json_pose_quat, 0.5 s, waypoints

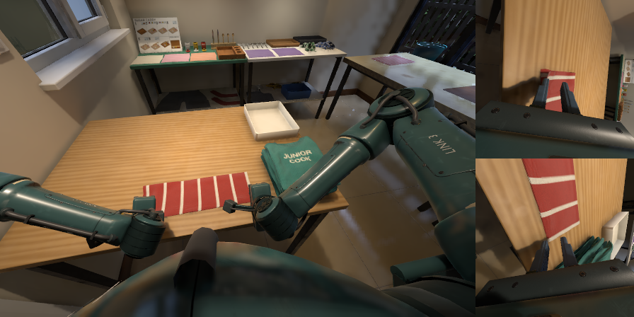R 372 -110 848, 66 0 -75, 75 0 66, 24. L 385 218 849, 63 39 -67, 76 -14 63, 24. Base. Head -10 46. Camera 108 -14 1316, 68 -12 -72, -17 -99 0
{"right": {"position": [0.372, -0.110, 0.848], "rotation": [0.246, 0.663, 0.662, 0.249], "gripper": 0.024}, "left": {"position": [0.385, 0.218, 0.849], "rotation": [0.094, 0.645, 0.648, 0.394], "gripper": 0.024}, "base": [0.000, 0.000, 0.000], "head": [-0.173, 0.804]}

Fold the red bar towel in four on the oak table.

{"right": {"position": [0.363, -0.113, 0.890], "rotation": [0.216, 0.659, 0.689, 0.210]}, "left": {"position": [0.380, 0.227, 0.893], "rotation": [0.105, 0.601, 0.722, 0.326], "gripper": 0.027}}
